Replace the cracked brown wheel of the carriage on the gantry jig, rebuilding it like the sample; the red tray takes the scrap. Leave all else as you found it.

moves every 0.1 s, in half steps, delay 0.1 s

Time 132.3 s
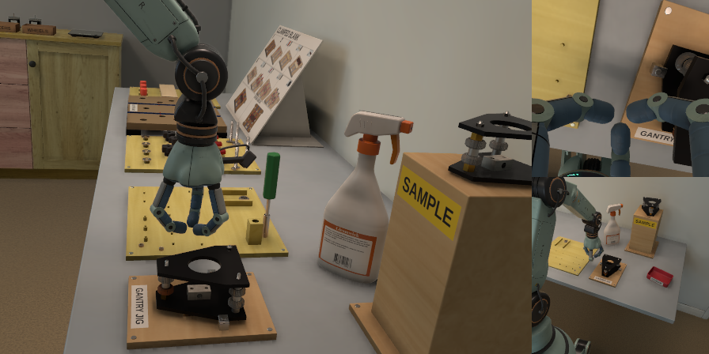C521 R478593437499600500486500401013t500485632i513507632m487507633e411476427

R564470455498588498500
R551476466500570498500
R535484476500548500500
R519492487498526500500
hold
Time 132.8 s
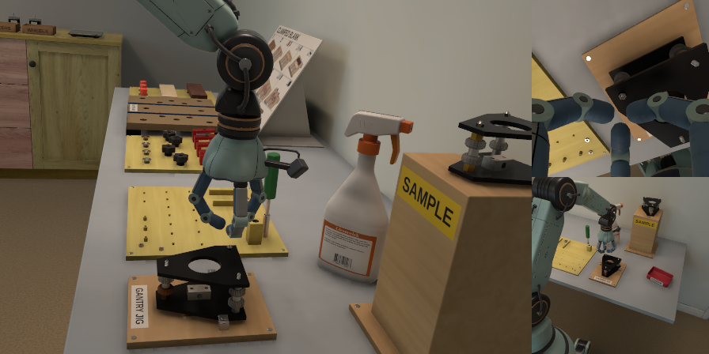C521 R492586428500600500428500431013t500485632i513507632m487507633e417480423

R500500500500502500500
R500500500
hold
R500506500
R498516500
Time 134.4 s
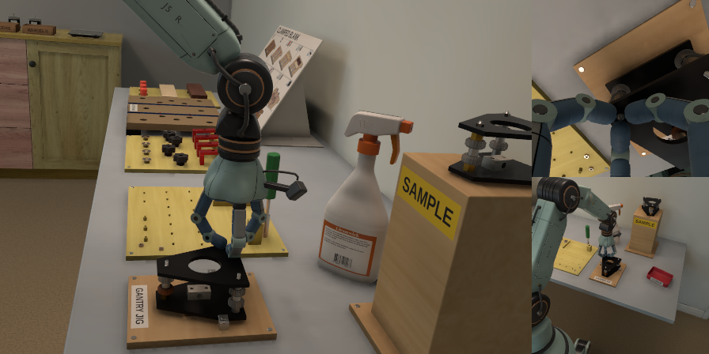C521 R492594427500600500426500432008t500488632i511506633m490506633e421483423

Rt500504501i496497500m505498500
Rt500504500i496497500m500500499
R500502500t500503497i495497496m505497495
Ri495497495
hold
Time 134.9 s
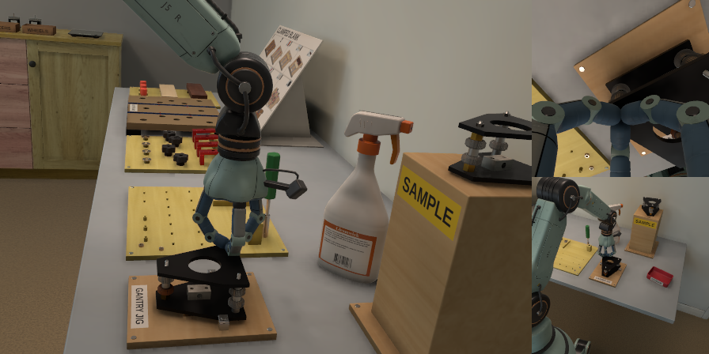C521 R492594427500600500426500432002t500492633i508505634m492505633e421483423

Rm506497497
R500502500
Rt500504497i493497495m507496496
hold
Rt500506496i492496494m508496495
Ri491496493m509495494
hold
Rt500507495i490495492m510494493
Rt500508494i489494491m511494492
hold
Rt500509494i488494490m512493491
Rt500509493i487493489m513493490
hold
Rt500510492i486493488m514492489
Ri485492487
Rt500511491i484492486m515491488
hold
Rt500512491i483491485m516491487
Rt500513490i482491484m517490486
hold
Rt500513489i481490482m518490484
hold
Rt500514488i480490481m519489483
hold
Rt500515487i479489479m520488481
R500502500500498500500
R500502500500494500500t500516486i478488478m521488480
R500502500500488500500
R500502500500482500500t500517485i477488476m522487478
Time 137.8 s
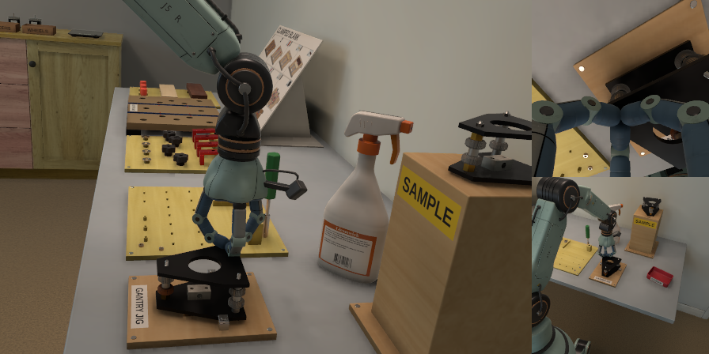C521 R492594427500600500428500431002t500492632i508505633m492504632e421483423

R500502500500476500500
R500502500500470500500t500518484i476487474m523487477
R500502500500458500500
R500502500500448500500i475487473m524486475
R500502500500436500500t500519483i475486472m525486475
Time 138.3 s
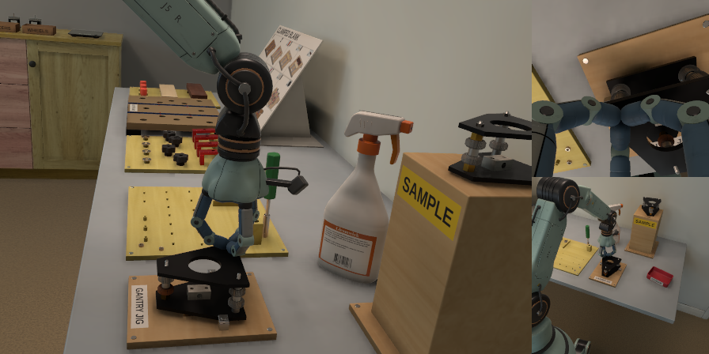C521 R492594427500600500448500415002t500492632i508505633m492505632e421483423

R500502500500424500500
R500502500500408500500
R500502500500396500500
R500502500502390500500
R500502500502388500500t500519482i474486471m525485474
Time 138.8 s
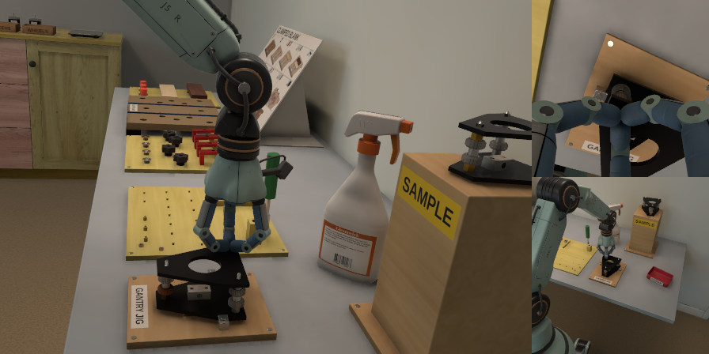C521 R492594427500600500521500402002t500492632i508505633m492505632e421483423

R500502500500388500500
R502502500500390500500
R502502500500390500500
R502502500500390500500
R502502500500390500500
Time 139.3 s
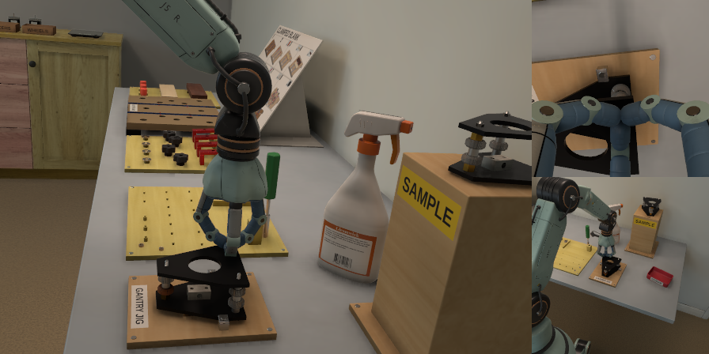C521 R492594427500600500595500470002t500492632i508505633m492504633e421483423

R502502500500390500500
R502502500500390500500
R502502500500390500500
R502502500500390500500
R500502500500390500500
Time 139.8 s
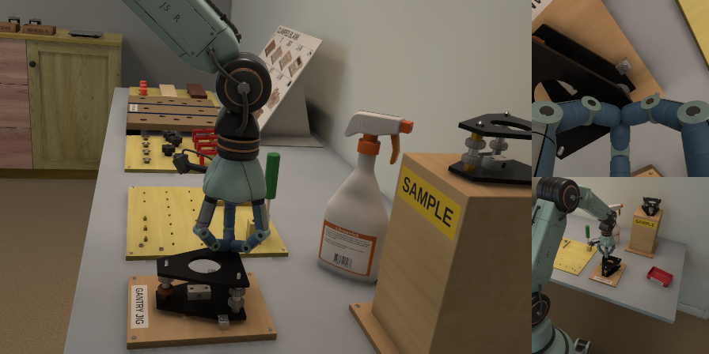C521 R492594427500600500574500567002t500492632i508504633m492504633e421483423

R500502502500390500500
R500502502500390500500
R500502500500390500500
R500502500500390500500
R500502502500390500500
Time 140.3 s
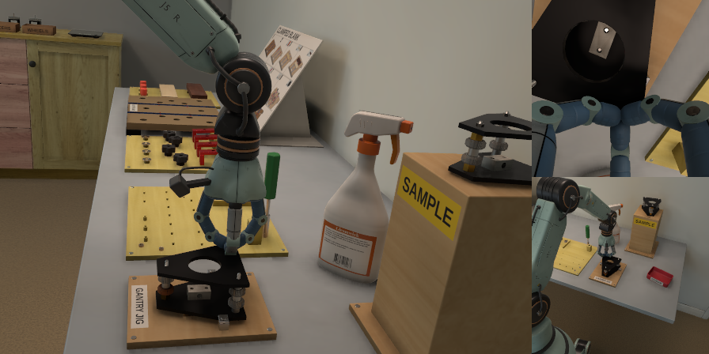C521 R492594427500600500480500598002t500492632i508505633m492504633e421483423

R500502502500390500500
R500502500500390500500
R500502500500396500500
R500502500500426500500
R500502500500460500500t500515487i479489479m520488482
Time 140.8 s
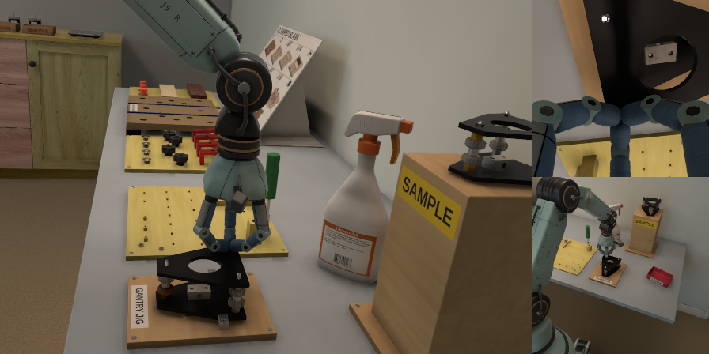C521 R492594427500600500406500534002t500492632i508505633m492504633e421483423

R500502500500482500500t500506496i492496494m508496495
Rt500499500i501500500m499500500
Rt500497500i503502500m497502500
Rt500494500i505503500m495503500
Rt500493500i505503500m494503500
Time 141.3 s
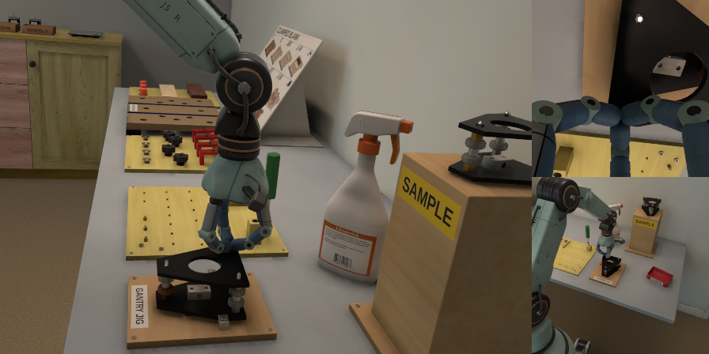C521 R492594427500600500401500515003t500491632i508505633m492505632e421483423

Rt500496500m497502500
hold
hold
hold
R500500500500510500500t500502499i498499499m502499499
R500500500500528500500t500504498i494497497m505497497
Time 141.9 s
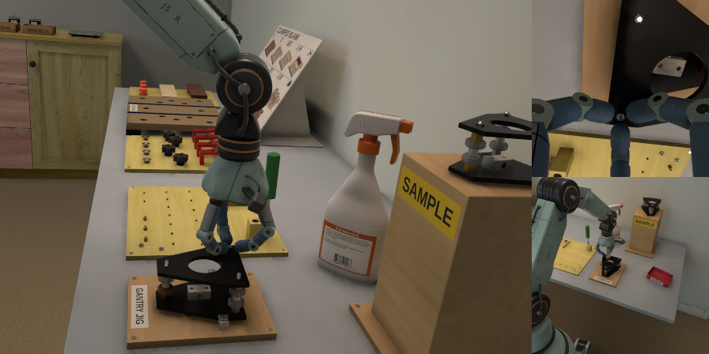C521 R492594427500600500401500515014t500485632i513508633m487507632e421483423

R500500500500562500500t500502500i498499499m502499499
R500500500500594500500t500504498i495497497m505497497
R500500500498608500500t500499502i502501502m499501502
R500500500498610500500t500499501
R500500500500610500500
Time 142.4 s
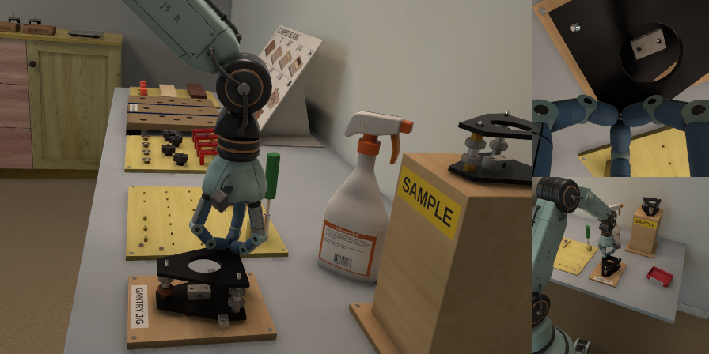C521 R492594427500600500431500572005t500489631i509505630m491505630e421483423

R500500500500610500500
R500500500500610500500
R500500500500610500500
R500500500500612500500
R500500500500610500500
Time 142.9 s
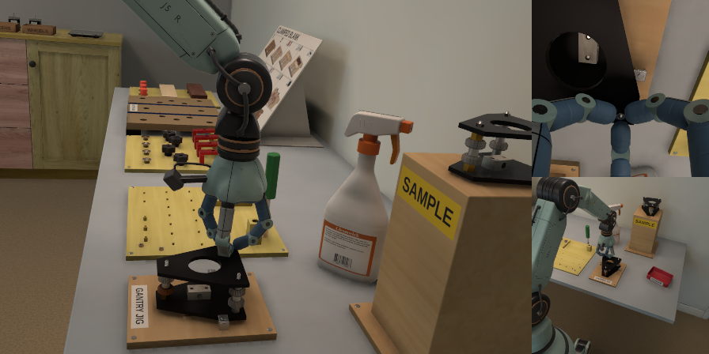C521 R492594427500600500528500596010t500487632i511507633m489507633e421483423

R500500500500610500500
R500500500500610500500
R500500500500610500500
R500500500500612500500
R500500500500610500500
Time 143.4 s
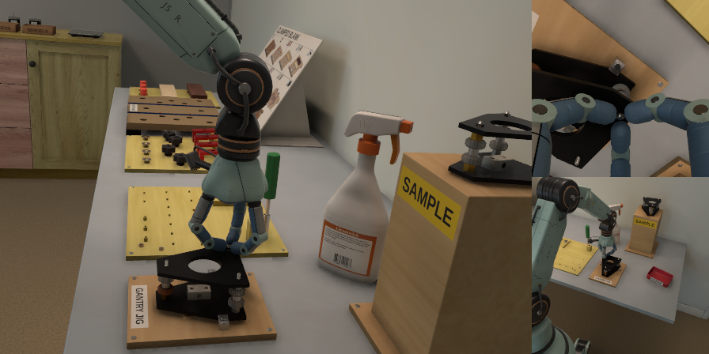C521 R492594427500600500597500523010t500487632i512507633m489507633e421483423

R500500500500610500500
R500500500500610500500
R500500500500610500500
R500500500500610500500
R500500500500610500500
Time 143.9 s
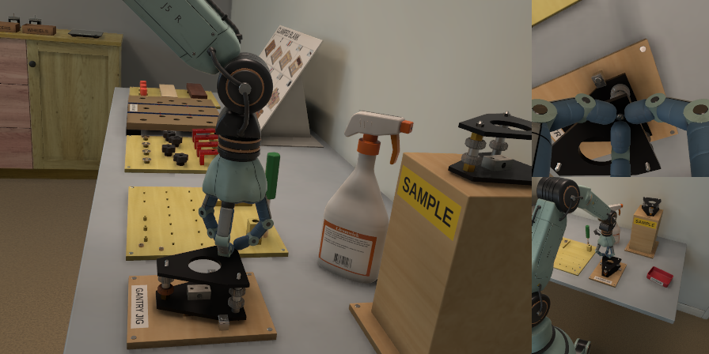C521 R492594427500600500568500427010t500487632i512507633m489507633e421483423

R500500500500610500500
R500500500500610500500
R500500500498610500500
R500500500498604500500t500505500i496497500m504497500
R500500500500576500500
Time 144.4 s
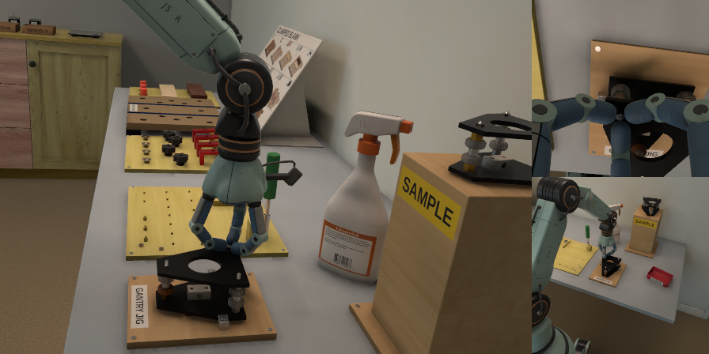C521 R492594427500600500471500404010t500487632i512507633m489507633e421483423

R500500500500540500500t500505500i495497500m504497500
R500500500500506498500i495498500m500500499
R500502500500478500500t500501499i498499498m503499498
R500502500500440500500t500503497i495497495m506497495
R500502500500406500500m505497496
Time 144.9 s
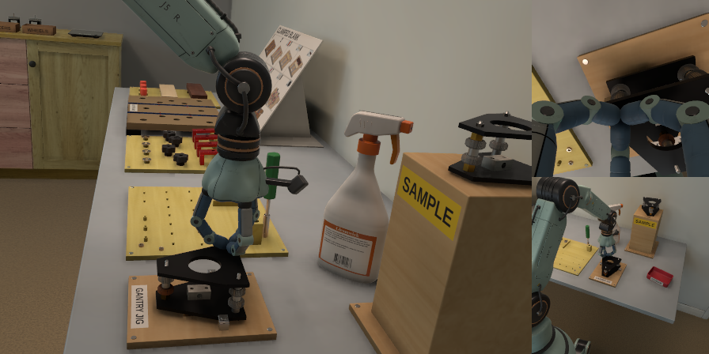C521 R492594427500600500445500416002t500491633i508504634m491505633e421483423

R500502500500390500500m505497497
R500502500500388500500t500504497
R500502500500390500500i494497496m506496496
R500502500500390500500t500505497m507496496
R500502500500390500500i493496495m508495495
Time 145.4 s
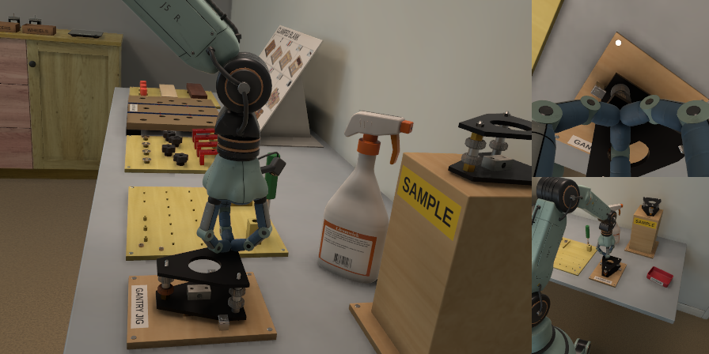C521 R492594427500600500539500408002t500491632i508504632m492505632e421483423

R500502500500390500500t500506496i492496494
R500502500500390500500t500507496m509494494
R500502500500390502500t500507495i491495493m509494493
R500502500500390502500i490495492m510494492
R500502500500388500500
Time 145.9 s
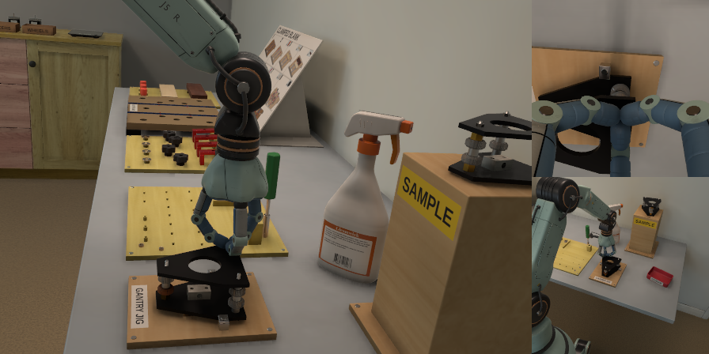C521 R492594427500600500599500486002t500491632i508504633m492505633e421483423

R500502500500388500500t500508494m510493492
R500502500500390500500
R500502500500390500500
R500502500500390500500
R502502500500390500500
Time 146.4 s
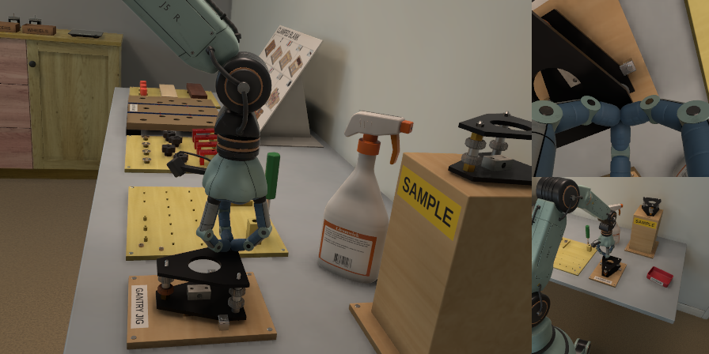C521 R492594427500600500561500579002t500491632i508504632m492505632e421483423

R502502500500390500500
R500502500500390500500
R500502500500388500500
R500502500500390500500
R500502500500392500500
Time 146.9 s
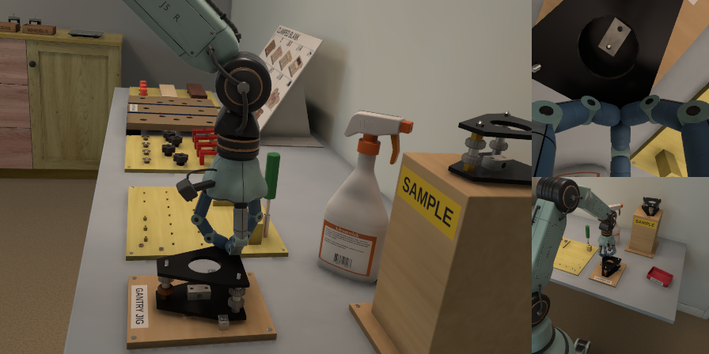C521 R492594427500600500461500592002t500491632i508504632m492505632e421483423

R500502500500390500500
R500502500500396500500t500506496i492496494m508495494
R500502500500424500500t500502498i497498498m503498498
R500502502500458500500t500499500i501501500m499500500
R500502502500482500500t500496500i503502500m497502500
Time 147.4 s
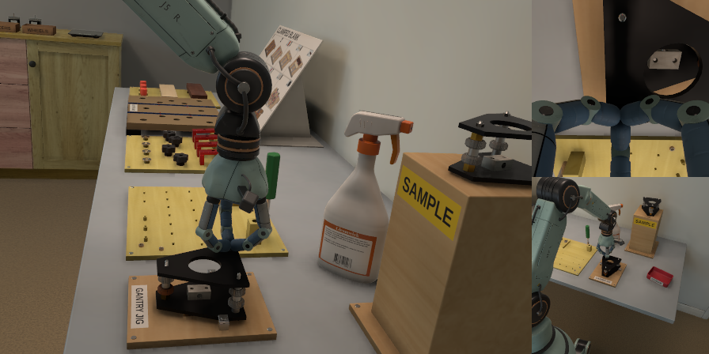C521 R492594427500600500403500524002t500491632i508504633m492505632e421483423

Ri503502500
hold
hold
R500500498500512500500i501501500
R500500498500528500500
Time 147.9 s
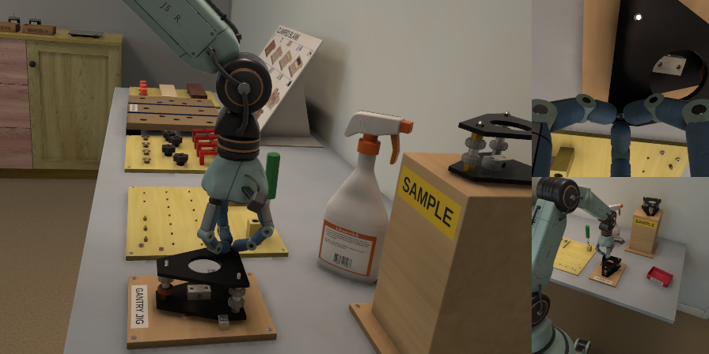C521 R492594427500600500401500516009t500487632i511506633m489507632e421483423

R500500500500562500500
R500500500500594500500
R500500500500608500500
R500500500500610500500
R500500500500608500500
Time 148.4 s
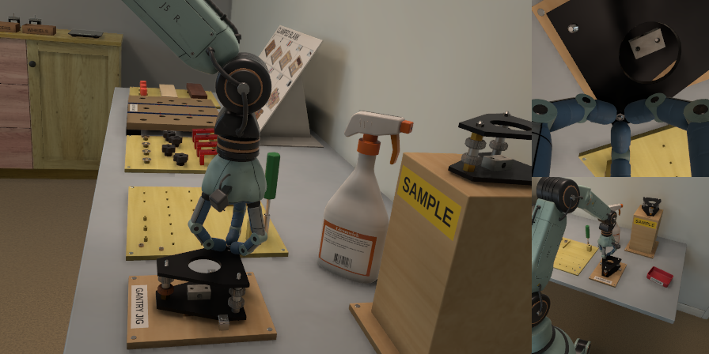C521 R492594427500600500432500573010t500487632i512507633m489507633e421483423

R500500500500610500500
R502500500500612502500
R502500500500610502500
R500500500500608500500
R498500500500612500500
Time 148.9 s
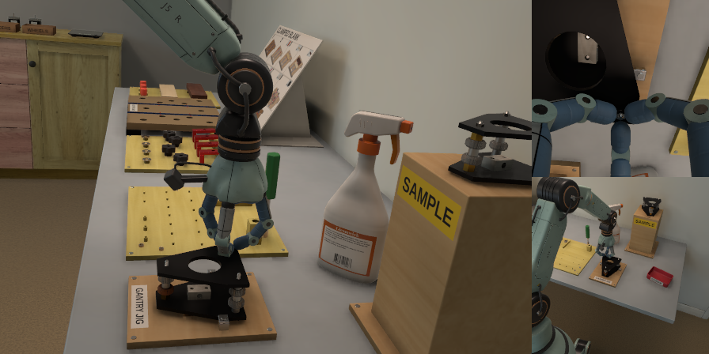C521 R493594427500600500529500596010t500487632i512507633m489507633e421483423

R500500500500612500500
R500500500500610500500
R500500500500610500500
R500500500500610500500
R500500500500610500500
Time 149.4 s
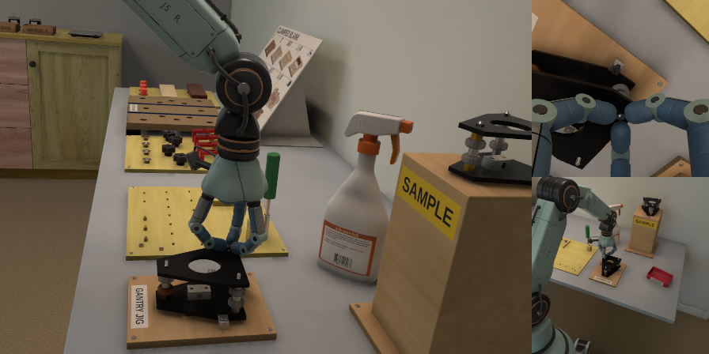C521 R492594427500600500597500522010t500487632i512507633m489507633e421483423

R500500500500610500500
R500500500500610500500
R500500500500610500500
R500500500500610500500
R500500500500610500500
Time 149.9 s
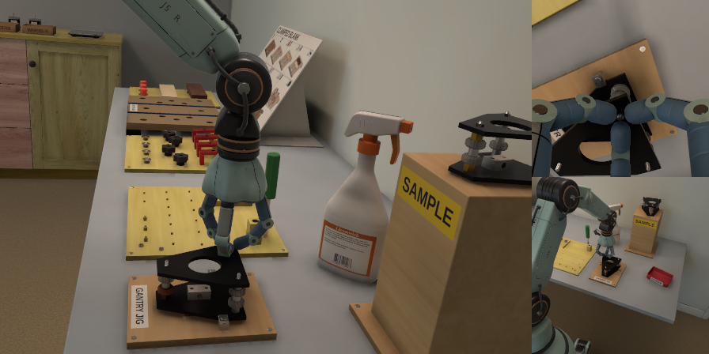C521 R492594427500600500568500427010t500487632i512507633m489507633e421483423

R500500500500610500500
R500500500500610500500
R500500500500610500500
R500500500500606500500t500505500i496498500m504497500
R500500500500574500500
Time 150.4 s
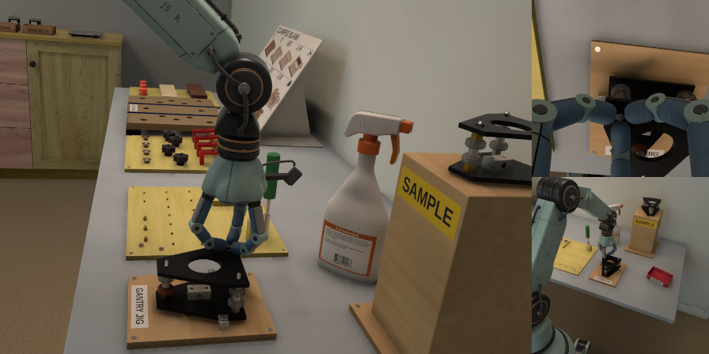C521 R492594427500600500470500405010t500487632i512507633m489507633e421483423

R500500500500540500500t500505500i496498500m504497500
R500500500500506500500t500499500i496497500m500500499
R500500500500478500500t500501499i498499498m502499498
R500502500500440500500t500504497i495497496m505497496
R500502500500406500500
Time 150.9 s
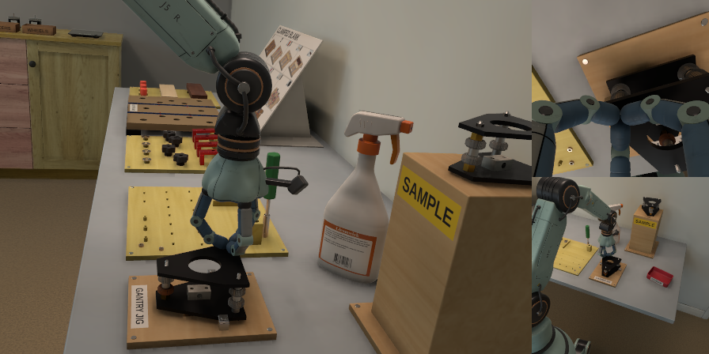C521 R492594427500600500445500417003t500490633i508505633m491505632e421483423

R500502500500392500500
R500502500500390500500i495497496m506496496
R500502500500390500500t500505497i494497496
R500502500500390500500i493497495m507495495
R500502500500390500500t500506496
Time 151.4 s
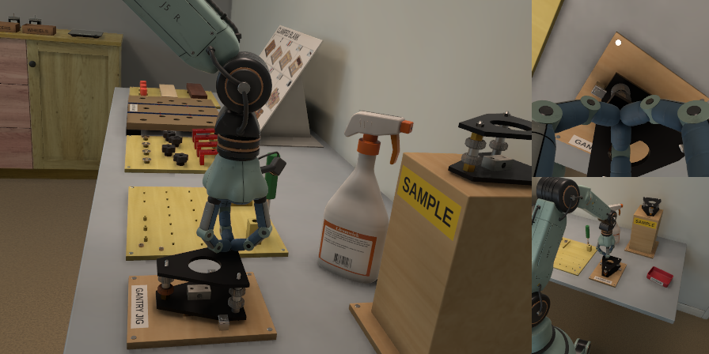C521 R492594427500600500538500408002t500491632i508504632m492505632e421483423

R500502500500390500500i492496494m508494494
R500502500500390500500
R500502500500392500500t500507495i490495493m509493492
R500502500500390500500
R500502500500390500500t500508495i490495492m510493492
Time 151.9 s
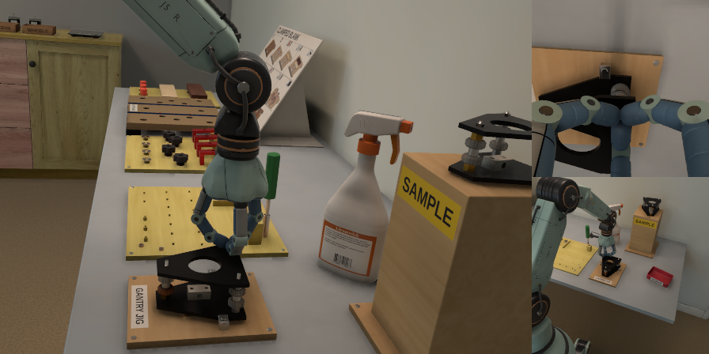C521 R492594427500600500599500487002t500491632i508504632m492505632e420483423

R500502500500388500500
R500502500500388500500
R500502500500390500500
R500502500500390500500
R500502500500390500500
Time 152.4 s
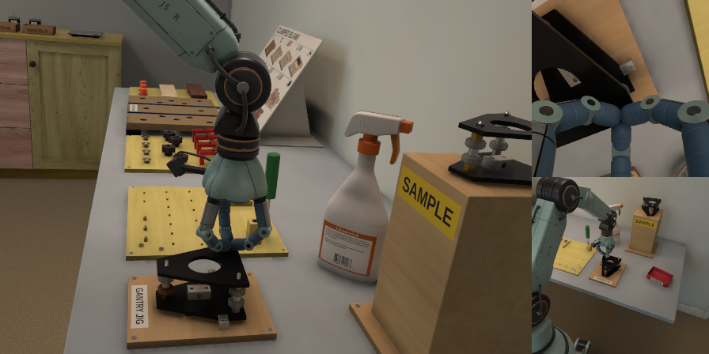C521 R492594427500600500561500579002t500491632i508504632m492505632e420483423

R500502500500392500500
R500502500498390500500
R500502500498388500500
R500502500500390500500
R500502500500390500500
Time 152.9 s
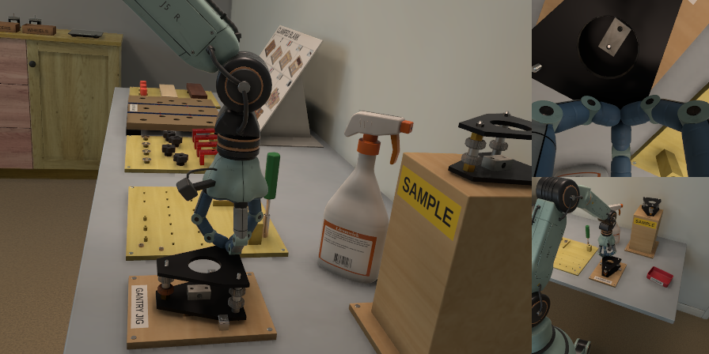C521 R492594427500600500461500592002t500491632i508504632m492505632e421483423

R500502500500390500500
R500502500500394500500t500506496i492497495m508494494
R500502500500426500500t500502499i497499498m503498498
R500502500500460500500t500499500i501501500m499501500
R500502500500482500500t500497500i503502500m497502500
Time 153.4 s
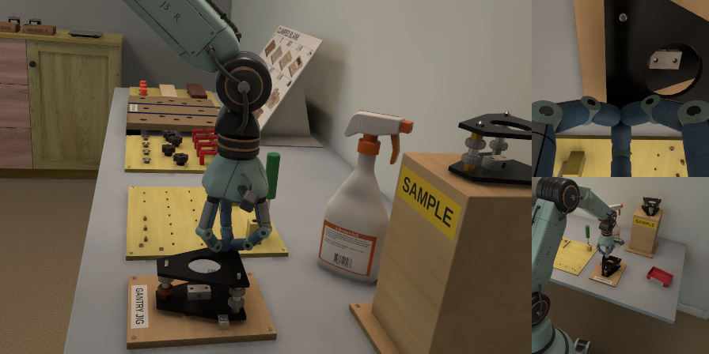C521 R492594427500600500403500524002t500491632i508504633m492505632e421483423

Rt500496500
hold
hold
R500500500500512500500m499500500
R500500500500528500500
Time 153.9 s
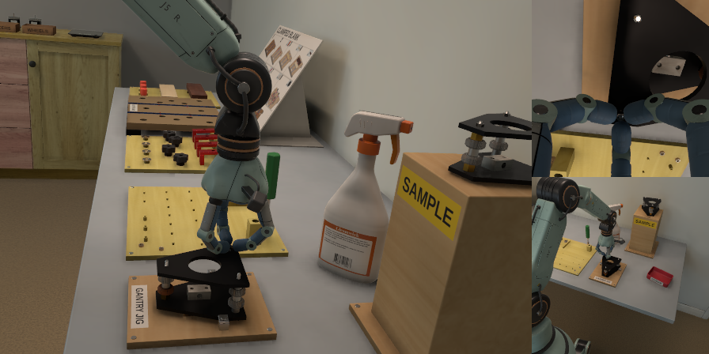C521 R492594427500600500401500516009t500487632i511506633m490507632e421483423

R500500500500562500500
R500500500500594500500
R500500500500608500500
R500500500500608500500
R500500500500608500500
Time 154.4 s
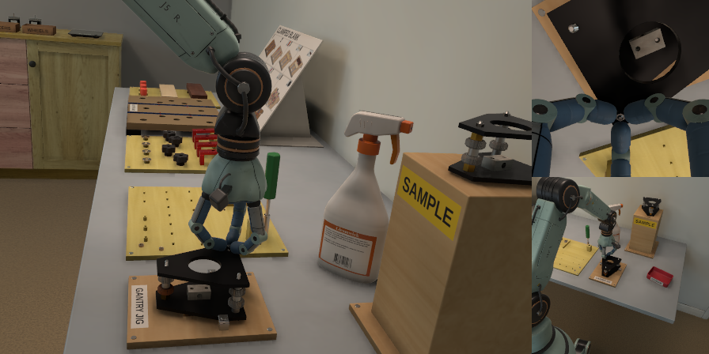C521 R492594427500600500432500573010t500487632i511506633m489507632e421483423

R500500500500610500500
R500500500500612500500
R500500500500612500500
R500500500500612500500
R500500500500610500500
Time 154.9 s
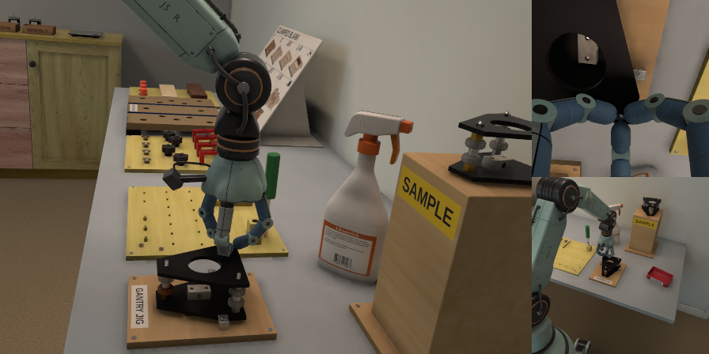C521 R492594427500600500529500596010t500487632i511506633m489507632e421483423

R500500500500610500500
R500500500500610500500
R500500500500610500500
R500500500500610500500
R500500500502610500500
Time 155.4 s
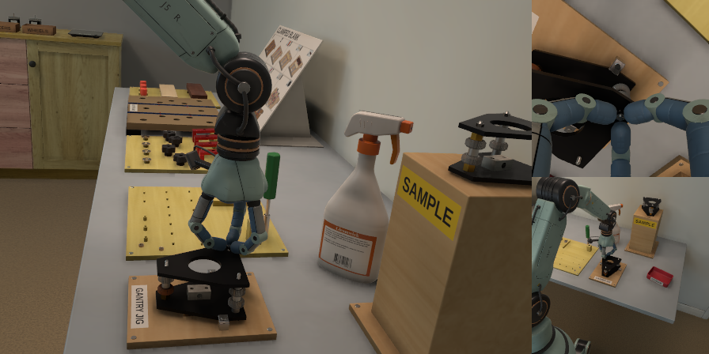C521 R492594427500600500597500522010t500487632i511506633m489507632e421483423

R500500500502610500500
R500500500500612500500
R500500500500610500500
R500500500500612500500
R500500500500610500500
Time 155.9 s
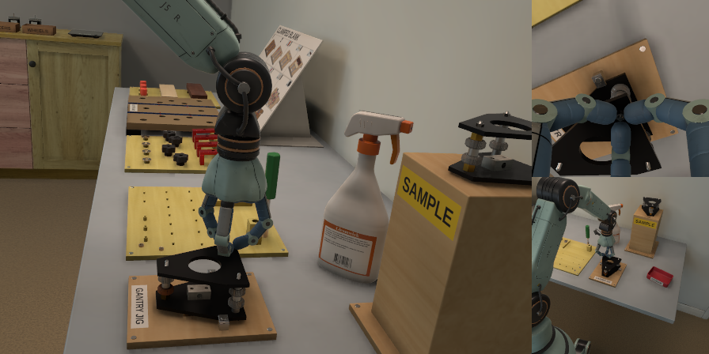C521 R492594427500600500568500427010t500487632i511506633m489507632e421483423

R500500500500610500500
R500500500500610500500
R500500500500610500500
R500500500500604500500t500505500i496498500m504497500
R500500500500574500500
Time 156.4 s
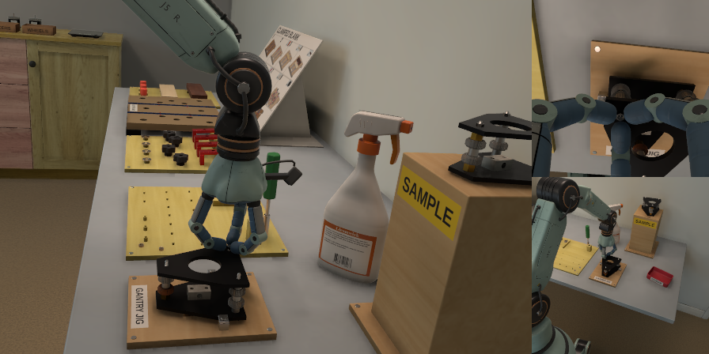C521 R492594427500600500470500405010t500487632i511506633m489507632e421483423

R500500500500540500500i496498500
R500500500498506500500t500499500
R500500500498478500500t500503498i496498497m504498497
R500502500500440500500i495497496m504497496
R500502500500406500500t500504498m505497496
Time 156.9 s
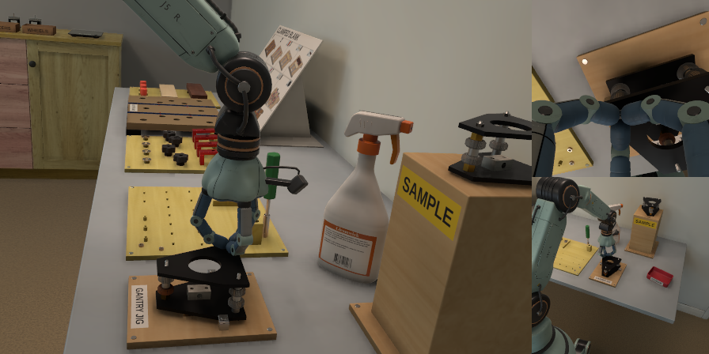C521 R492594427500600500444500417003t500490633i508505633m492505633e421483423

R500500500500392500500
R500500500500390500500
R500502500500390500500t500504497i494496495m505497496
R500502500500390502500t500505497m506496496
R500502500500388502500i493496495m507496495
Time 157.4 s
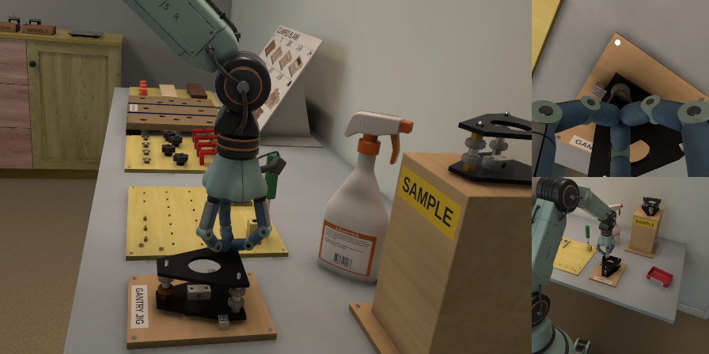C521 R492594427501600500538500407002t500491632i508505633m492505632e420483423

R500502500500390500500t500506497i492495494m507495495
R500502500500390500500t500506496i491495493m508495494
R500502500500388500500
R502502500500388500500t500507495i490494492m509494493
R502502500500392500500t500508495i489494491m510493492
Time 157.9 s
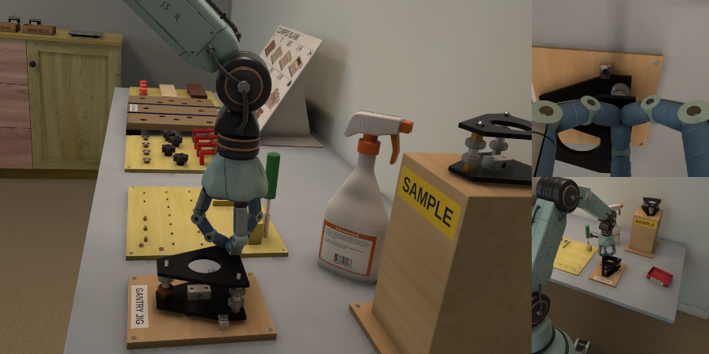C521 R492594427500600500599500487002t500491632i508505633m492505632e420483423

R500502500500390502500
R500502500500388502500
R500502500500390500500
R500502500500390500500
R500502500500390500500
